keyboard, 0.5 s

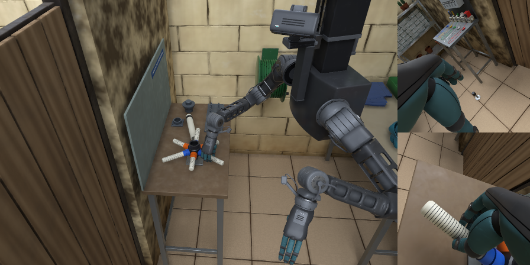R 22 1173 1242, 8 97 21, -52 22 -83, 19, tips 18 31 124, 22 66 126, 5 65 125, -12 64 121. L 245 890 540, -5 100 -2, 45 4 89, 96, tips 15 12 123, 21 -106 124, 4 -106 125, -13 -107 122. Base. Camera 2054, -3 62 78, 100 4 0

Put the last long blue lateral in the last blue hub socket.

R> a11 r2 w10 x15 thumb 1 1 -1 ring 0 2 2
